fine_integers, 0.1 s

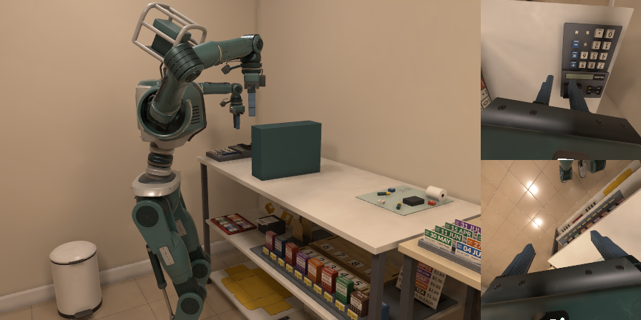R 342 -237 397, 0 0 -100, 0 100 0, 110. L 267 664 195, 0 1 -100, -33 94 1, 30. Base. Camera 329 -1561 562, -2 97 -24, 100 2 -2
34243,-23680,39677,5,-31412,11,11000,26689,66444,19532,-5251,30955,175,2995,0,0,0

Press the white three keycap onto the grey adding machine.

34253,-23678,39666,4,-31416,1,11000,30304,62016,22370,-4386,31052,102,2995,-5,18,4
